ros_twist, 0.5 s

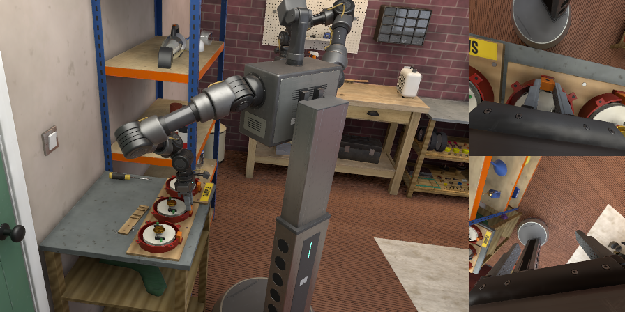R 411 -343 452, 0 0 -100, 0 -100 0, 110. L 200 352 57, -11 -10 -99, -69 72 0, 25. Base. Camera -910 1109 949, 67 -60 -44, -63 -77 7

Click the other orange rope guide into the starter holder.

right_twist: {linear: {x: 0.000, y: 0.000, z: 0.000}, angular: {x: 0.00, y: 0.00, z: 0.00}}
right_gripper: {position: 0.110}
left_twist: {linear: {x: 0.000, y: 0.000, z: -0.008}, angular: {x: 0.00, y: 0.00, z: 0.00}}
left_gripper: {position: 0.013}
cmd_vel: {linear: {x: 0.000, y: 0.000}, angular: {z: 0.000}}
